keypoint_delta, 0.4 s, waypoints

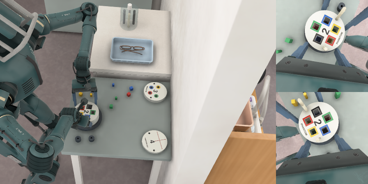R -168 1475 909, 15 90 41, 95 -1 -31, 80. L -158 1474 1019, 6 91 -40, -99 2 -12, 88. Base. Camera 2347, 5 80 60, 100 -7 0

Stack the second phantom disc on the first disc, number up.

R501483486492500502504501499 L502479509497499498498500494 B500500500
